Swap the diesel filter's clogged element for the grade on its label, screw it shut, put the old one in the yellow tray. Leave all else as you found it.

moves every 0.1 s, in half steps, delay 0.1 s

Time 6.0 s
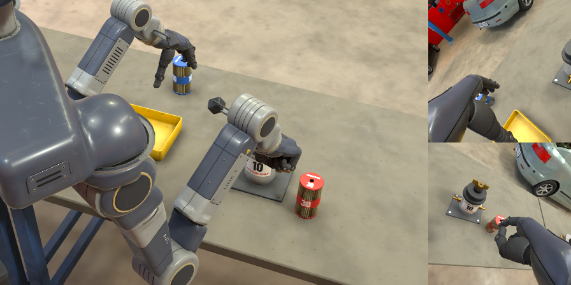C542 R535725483494599492564510576000t532578595i529610621m505541564r490538559l478537554e486725422 L483724567500600499431500428096t515512623i521394624m504394625r487393622l472396602e426724506

R492500604498490502500 L448492575502494500500
R494502605500492502500 L457492561500494500500
R494502593500492502500 L472494537
R495500576500494502500
R497500546502496500500
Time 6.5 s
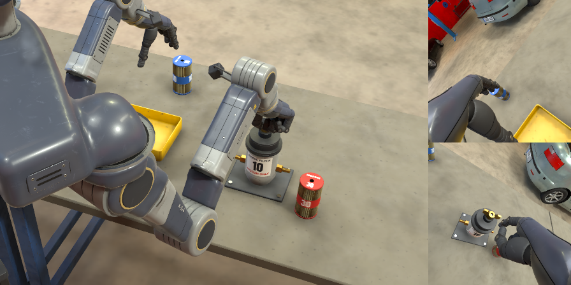C542 R534726511492599488557514581000t532578595i529610621m505541564r490538559l478537554e495717438 L473722583500600499434499425096t515512623i521394624m504394625r487393622l472396602e428721514

R499500516
hold
hold
R501498496500500500500
hold
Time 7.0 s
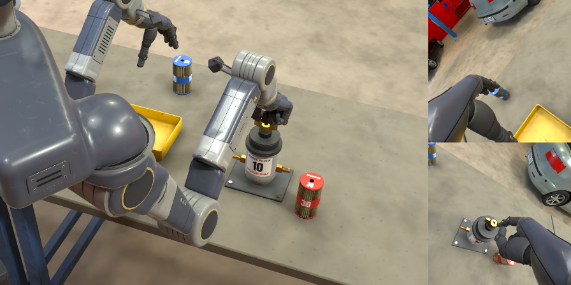C542 R534726515492599489556514581000t532578595i529610621m505541564r490538559l478537554e496715441 L473722583500600500434500425096t515512623i521394624m504394625r487393622l472396602e428721514

hold
hold
hold
R502516492
R504534489
R504540491
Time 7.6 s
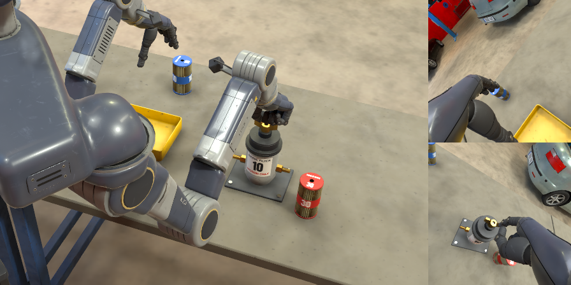C542 R534726515492599489556514581000t532578595i529610621m505541564r490538559l478537554e496715441 L473722583500600500434500425096t515512623i521394624m504394625r487393622l472396602e428721514

R503534496
R508520502
R513506507 L498498498
R517498516
R518498524
